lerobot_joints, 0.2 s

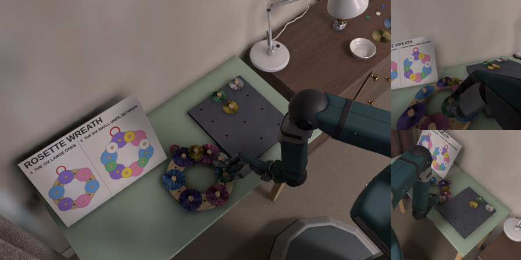R joints -29 85 108 -74 65, 482 276 878, 24 76 -60, 95 -30 0, 5, tips 15 32 124, 16 58 125, 7 45 62. Torso joints 872. Base. Camera 117 671 2132, 40 -28 -87, -59 -81 -1
{"j1.pos": -28.9, "j2.pos": 85.3, "j3.pos": 107.7, "j4.pos": -74.3, "j5.pos": 65.3, "grip.pos": 5, "thumb_x.pos": 15.4, "thumb_y.pos": 31.9, "thumb_z.pos": 124.1, "index_x.pos": 16.1, "index_y.pos": 57.9, "index_z.pos": 125.0, "middle_x.pos": 6.8, "middle_y.pos": 45.0, "middle_z.pos": 62.3, "t1.pos": 872.4, "forward.pos": 0.0, "left.pos": 0.0, "turn_left.pos": 0.0}

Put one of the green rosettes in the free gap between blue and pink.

{"j1.pos": -30.6, "j2.pos": 87.5, "j3.pos": 106.4, "j4.pos": -75.2, "j5.pos": 65.5, "grip.pos": 0, "thumb_x.pos": 16.3, "thumb_y.pos": 43.2, "thumb_z.pos": 121.0, "index_x.pos": 17.6, "index_y.pos": 48.2, "index_z.pos": 121.6, "middle_x.pos": 6.7, "middle_y.pos": 45.0, "middle_z.pos": 62.2, "t1.pos": 872.4, "forward.pos": 0.1, "left.pos": 0.0, "turn_left.pos": 0.0}
